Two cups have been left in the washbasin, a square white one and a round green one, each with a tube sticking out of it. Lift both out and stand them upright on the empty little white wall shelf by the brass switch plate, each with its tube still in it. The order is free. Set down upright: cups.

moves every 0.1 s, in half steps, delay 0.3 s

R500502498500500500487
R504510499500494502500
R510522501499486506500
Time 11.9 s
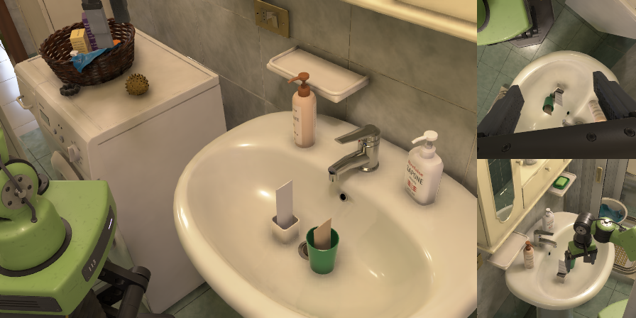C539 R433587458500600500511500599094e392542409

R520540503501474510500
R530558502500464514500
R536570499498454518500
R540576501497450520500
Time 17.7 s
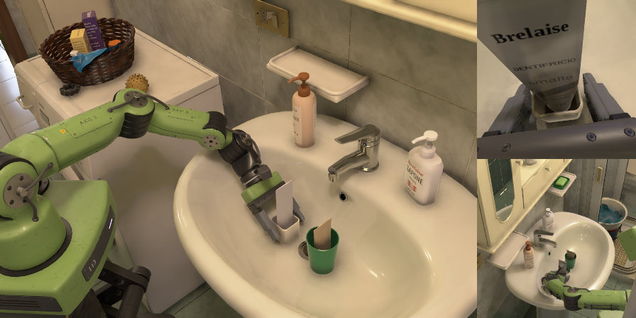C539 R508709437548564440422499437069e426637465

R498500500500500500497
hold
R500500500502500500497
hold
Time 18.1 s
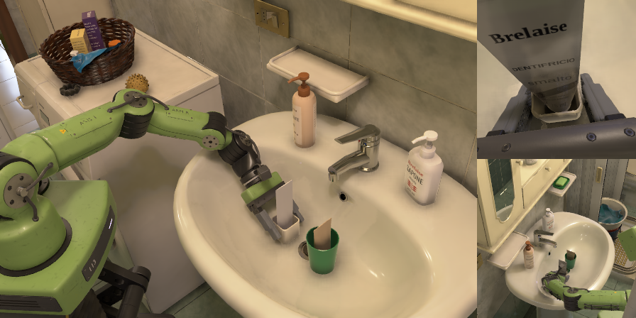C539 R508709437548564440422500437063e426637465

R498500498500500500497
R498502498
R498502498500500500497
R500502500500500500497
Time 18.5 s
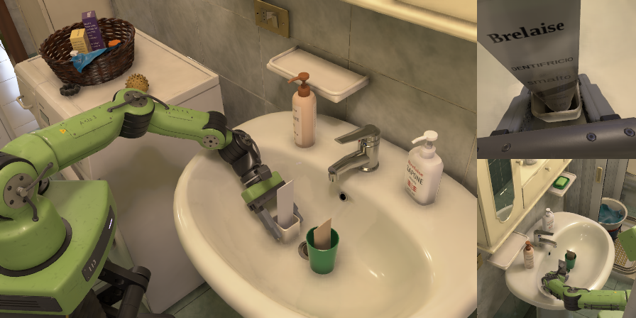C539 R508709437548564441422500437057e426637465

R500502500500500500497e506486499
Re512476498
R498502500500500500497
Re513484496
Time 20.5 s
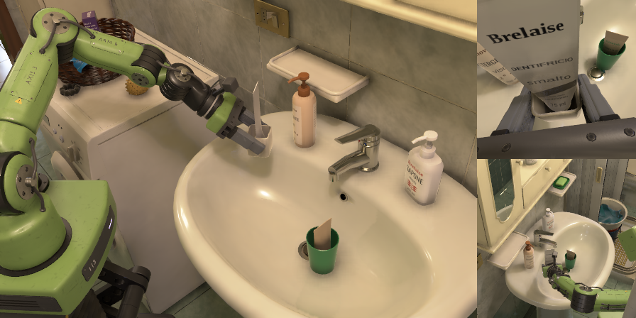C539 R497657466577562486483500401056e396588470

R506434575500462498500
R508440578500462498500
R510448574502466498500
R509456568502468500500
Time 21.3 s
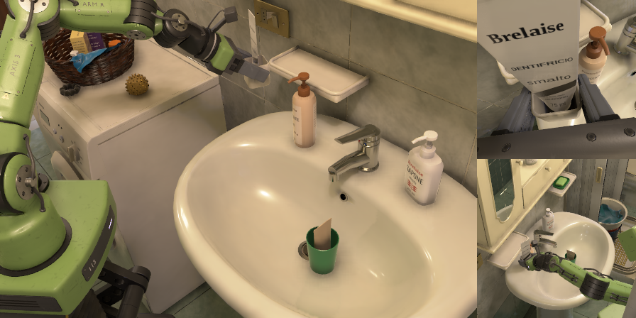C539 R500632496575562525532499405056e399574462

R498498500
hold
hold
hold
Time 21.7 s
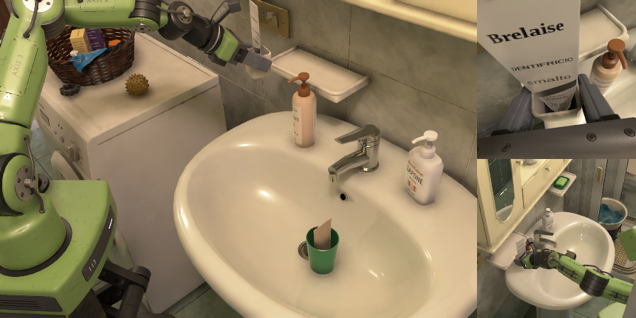C539 R500631499573562529536500407056e400574461

hold
R499502496
hold
R499500496
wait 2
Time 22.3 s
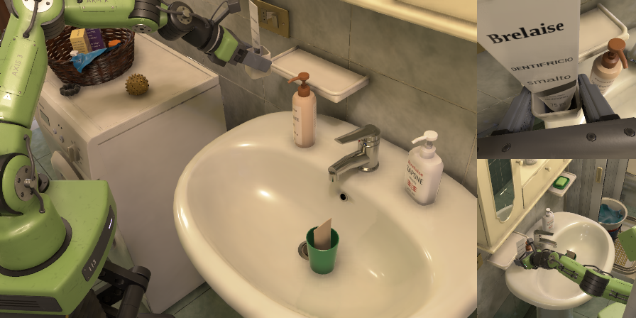C539 R500631499573562529536500407056e400574461

R513500510500496498500
R527500524500494498500
R544502536500490500500
R551500541500488500500
R554502546500488500500
R554500550500488500500
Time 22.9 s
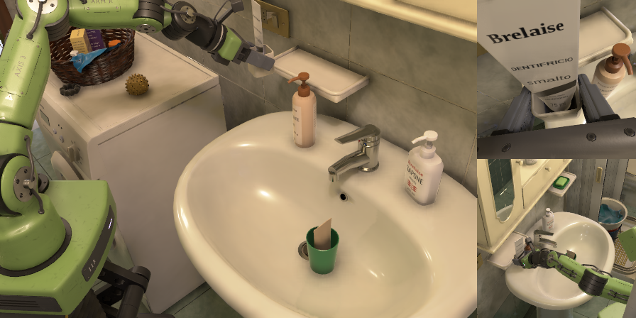C539 R504631503573561531539500408056e406577461

R550500547502488500500
R545500540502490500500
R536504531
R529508522
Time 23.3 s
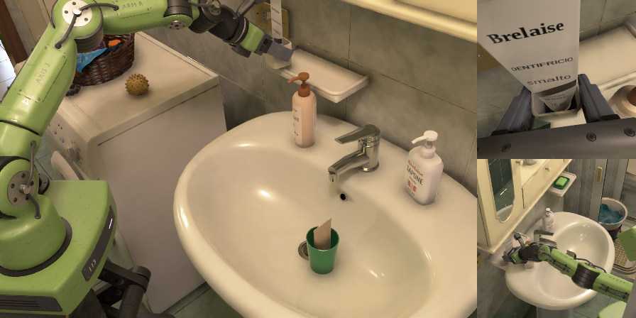C539 R515632513570562536547499412056e422586459

R519514513500498498500
R510518503
R500512500
hold
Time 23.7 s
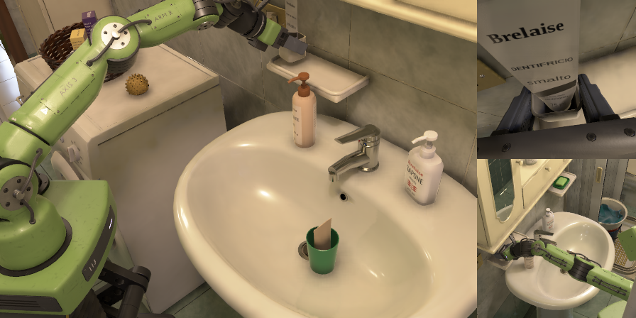C539 R523633519568562539549500413056e434596456

hold
hold
hold
hold
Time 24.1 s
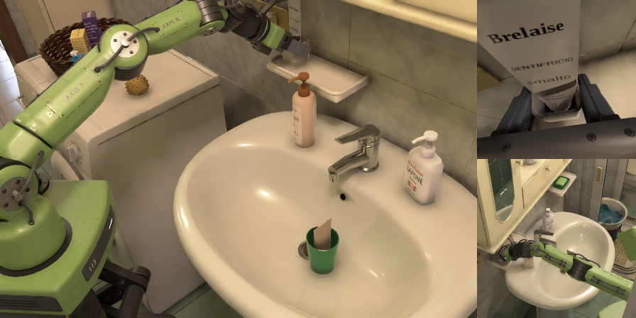C539 R524635519568561539550499413056e434597456

hold
R498498500
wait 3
R498502498
R498506498
R498510498
R498510498
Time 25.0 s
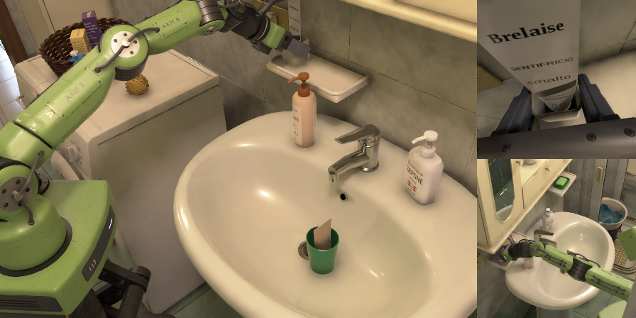C539 R523635519568561539550500413056e434597456

R496512497
R498500498500500500500
hold
hold
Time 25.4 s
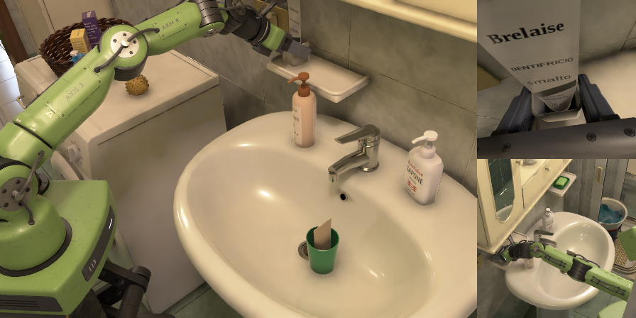C539 R524636519569561540550500413056e433597456

hold
hold
hold
R498500498500500500538
hold
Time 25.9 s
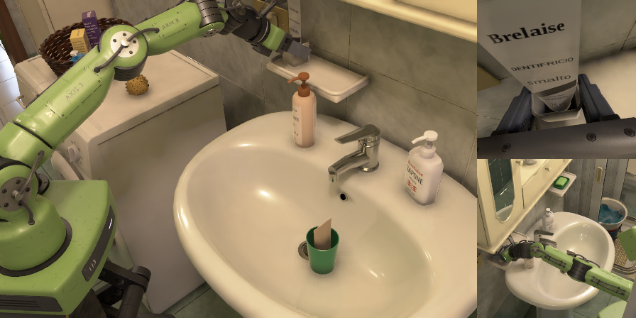C539 R524636519569561539550500413056e434597456

hold
hold
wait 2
R494498497
R481492489
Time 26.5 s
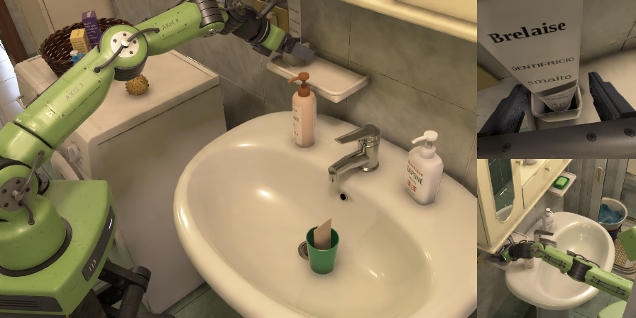C539 R524636519569561539550500413094e434597456

R462484479
R442476464500504500500
R428476450500510500500
R418492433500524500500
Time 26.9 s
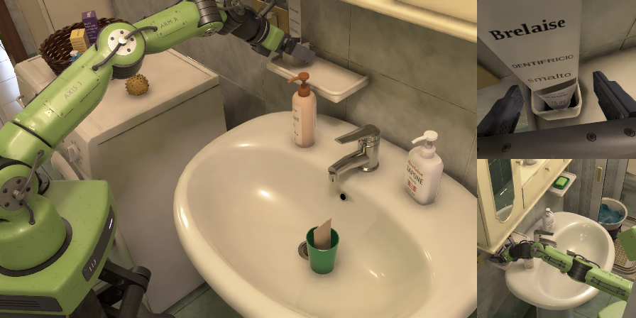C539 R521636518568561540550500414094e427592459

R414514416500538500500
R422536401500544498500
R438548389501544496500
R455558381499538494500e440504512
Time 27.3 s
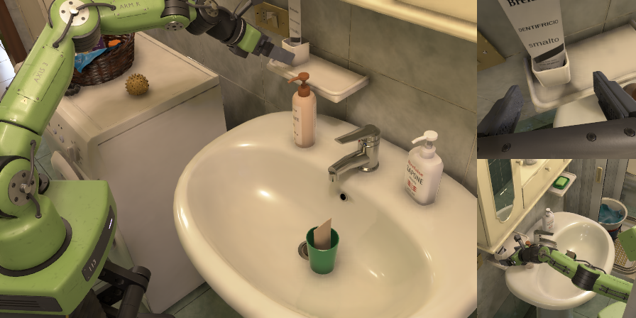C539 R506633507572561532540501408094e404579463

R470562379499532492500e471504506
R484568379499530490500e495514509
R494572380499530490500
R505576384499530490500
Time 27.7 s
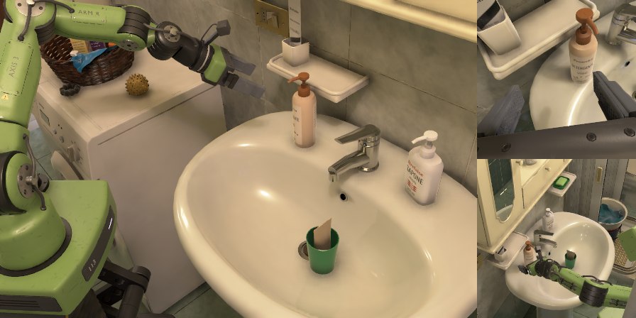C539 R494643485581558511514500401094e391578466

R515578387499530490500
R523582390497532492500
R530584393497534494500
R535584402499536494500
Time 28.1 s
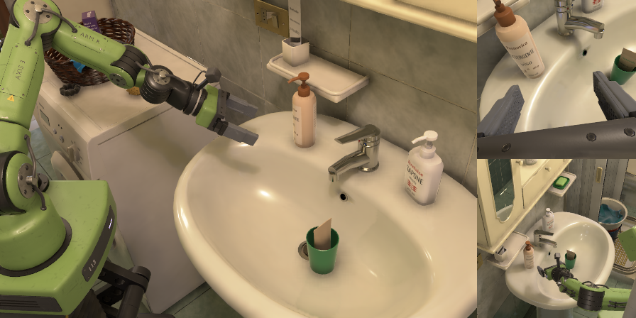C539 R494658461585552494493501400094e394590471

R538586408499536494500
R537580422499536496500e555592497
R533570436498532498500
R524552455500526500500
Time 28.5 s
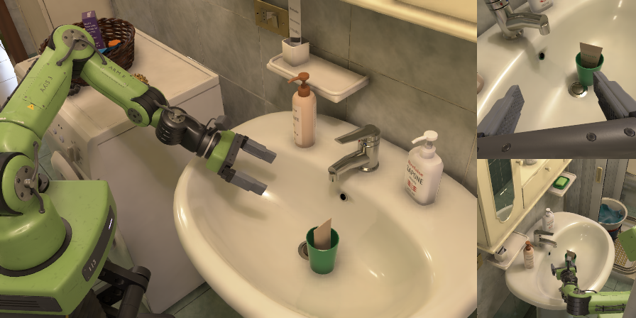C539 R501675440583548472468500405094e406610474

R518538468500518500500
R510520483500510500500
hold
hold
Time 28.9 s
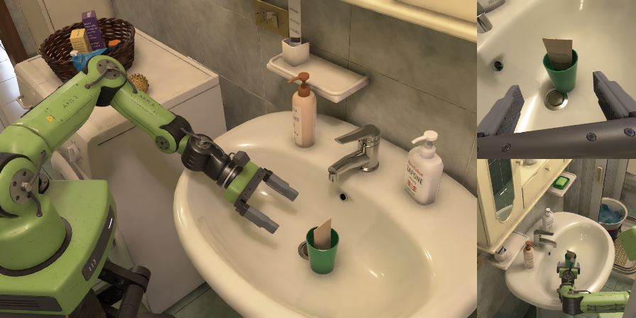C539 R507688428576546455449500414094e415623472

hold
hold
hold
R500502500
hold
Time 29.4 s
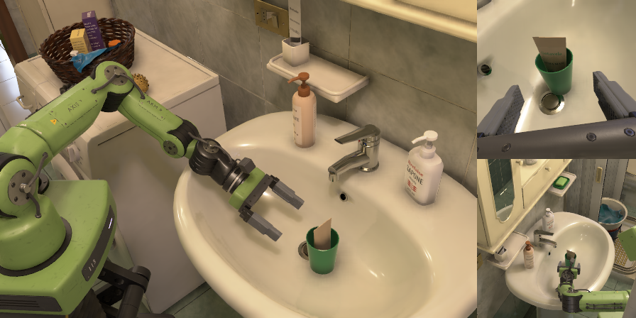C539 R508690426575546453447500415094e416623472

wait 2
R513512490
R529526482
R542538471
R547542468
R549540466
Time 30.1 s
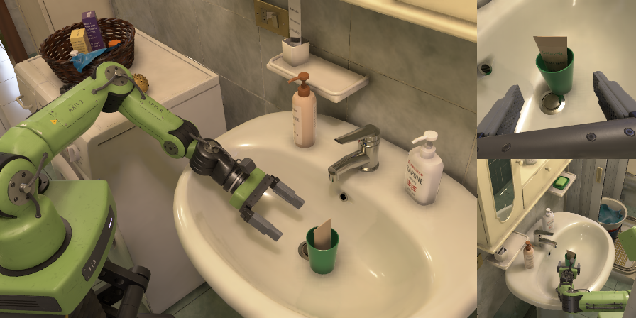C539 R510692425575546453447500415094e419626470

R549536468
R542532471
R533526476
R524518483
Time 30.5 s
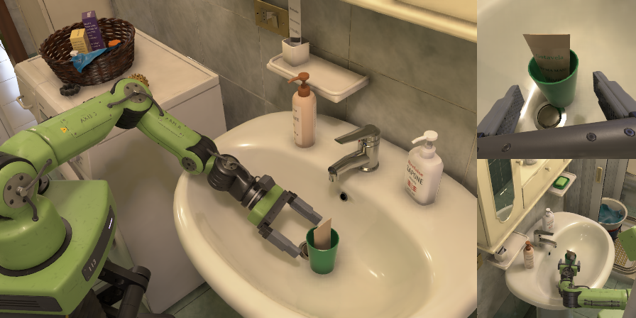C539 R519699420575546452447500415094e427633465

R518512486
R509508491
hold
hold
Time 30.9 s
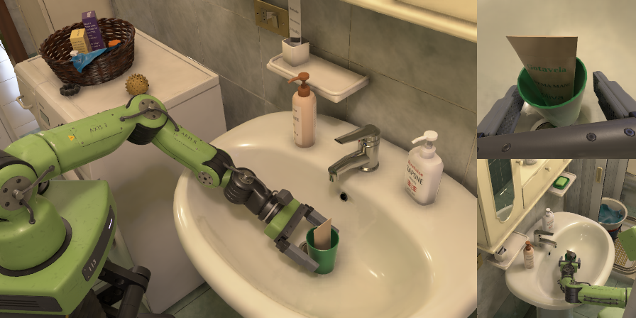C539 R527705415575546453447500415094e434639458

hold
R500500500500500500497
hold
hold
R498500498500500500497
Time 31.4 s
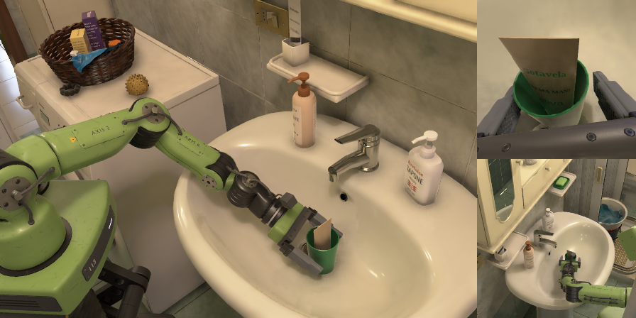C539 R528705414575546453447500415094e435640458

hold
R498500500500500500497
hold
R498500500502500500497
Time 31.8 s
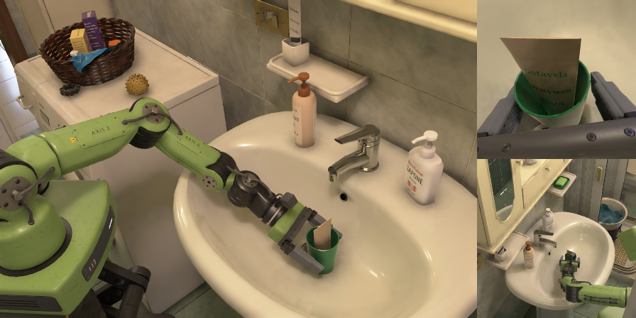C539 R528705414575546453447500415088e435640458

hold
R500500498500500500497
hold
R498500498500500500497
